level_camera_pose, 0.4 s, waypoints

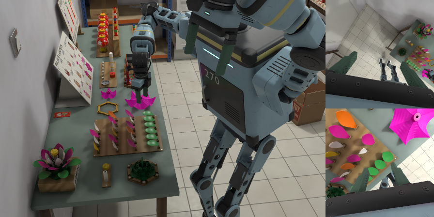R -102 940 1387, 0 100 0, 46 0 89, 55. L 95 374 711, -18 98 -11, -52 0 85, 110. Base. Camera 1084, 0 59 81, 100 0 0
R475735597500600500546500589055 L524593428482598489448500585110 B500500500

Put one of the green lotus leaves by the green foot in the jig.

R480752603500600499558500581055 L524594426
